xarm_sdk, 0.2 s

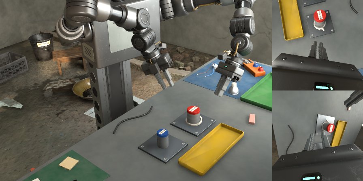R 460 -32 885, 33 27 -90, 72 55 43, 24. L 575 139 837, 5 -58 -81, -97 16 -17, 9. Base. Camera 1400 -727 1524, -75 44 -49, 53 84 -6
right.set_servo_cartesian([460.3, -31.7, 884.8, 154.8, -1.1, 127.9])
right.set_gripper_position(182)
left.set_servo_cartesian([574.5, 139.4, 837.3, -168.0, -33.6, -106.2])
left.set_gripper_position(67)
base.move(0.0, 0.0, 0.0)

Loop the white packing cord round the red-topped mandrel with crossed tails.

finish()
